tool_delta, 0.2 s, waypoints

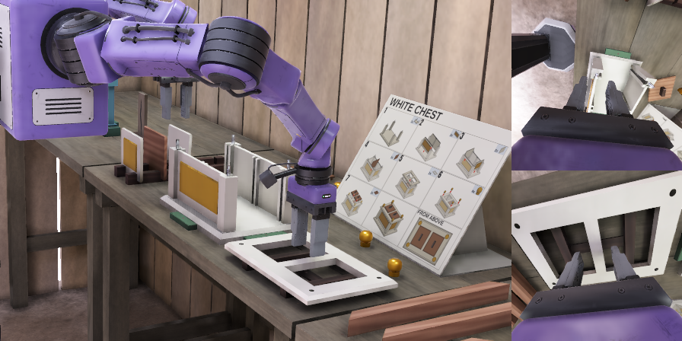R 122 536 1499, 0 100 0, -49 0 87, 52. L -164 380 1906, 1 100 -1, 87 0 49, 36. Base. Camera 1417, 1 26 97, 100 -5 0

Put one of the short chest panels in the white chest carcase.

R500500500 L571496505500501500500 B500500500
